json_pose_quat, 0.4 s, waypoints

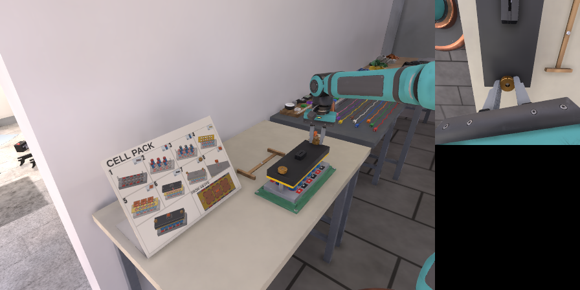R 573 -224 129, 0 1 -100, 92 39 0, 27. Base. Camera 93 638 605, 71 -53 -46, -62 -78 -5
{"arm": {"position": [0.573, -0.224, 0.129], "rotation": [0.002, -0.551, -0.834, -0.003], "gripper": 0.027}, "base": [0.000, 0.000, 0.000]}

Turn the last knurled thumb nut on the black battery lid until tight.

{"arm": {"position": [0.573, -0.224, 0.130], "rotation": [0.001, -0.886, -0.464, -0.004], "gripper": 0.000}}
